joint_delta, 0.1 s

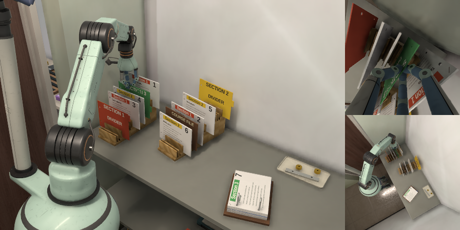R joints -29 38 69 -4 66 31, 534 290 201, 2 0 -100, 100 -1 2, 0, tips 0 -8 146, 6 4 146, -5 4 146. Torso joints 300. Base. Camera -505 -769 949, 67 52 -53, 61 -79 0

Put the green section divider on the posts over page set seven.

R500497496500507500525t500521486i476485479m525484477
